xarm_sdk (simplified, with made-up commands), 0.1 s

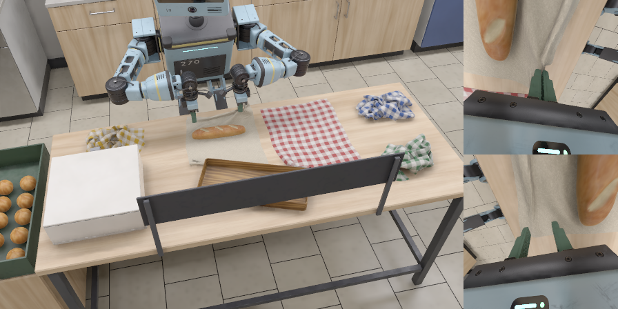R 394 -84 45, -4 0 -100, 100 0 -4, 41. L 416 137 68, -9 1 -100, -100 1 9, 2. Base. Camera 1980 -170 1386, -69 11 -71, 20 98 -3
right.set_servo_cartesian([394.3, -83.8, 44.8, -177.6, -0.2, 89.8])
right.set_gripper_position(320)
left.set_servo_cartesian([416.0, 137.1, 67.7, 174.7, 0.4, -90.5])
left.set_gripper_position(15)
base.move(0.0, 0.0, 0.0)

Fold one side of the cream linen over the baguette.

right.set_servo_cartesian([386.2, -81.3, 30.8, -179.2, -0.6, 89.3])
right.set_gripper_position(363)
left.set_servo_cartesian([416.0, 137.2, 67.6, 174.7, 0.4, -90.5])
left.set_gripper_position(0)
base.move(-0.1, -0.2, 0.0)
